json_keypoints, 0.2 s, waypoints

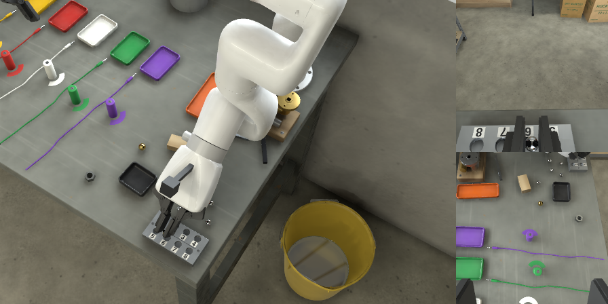R 384 -30 285, 3 59 -81, 100 2 5, 89. L 544 353 57, 84 4 -54, 4 -100 -1, 11. Camera 857 667 1079, -43 -26 -86, -57 82 3
{"right": {"points": [380.3, -100.8, 381.9, 329.5, -31.4, 282.1, 438.3, -29.5, 287.5]}, "left": {"points": [443.4, 348.8, 121.8, 544.7, 338.0, 56.4, 543.4, 369.0, 56.6]}}

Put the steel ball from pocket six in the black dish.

{"right": {"points": [380.2, -100.8, 382.0, 329.5, -31.4, 282.2, 438.3, -29.5, 287.7]}, "left": {"points": [431.7, 325.6, 143.0, 527.3, 313.1, 70.9, 528.0, 333.1, 71.1]}}
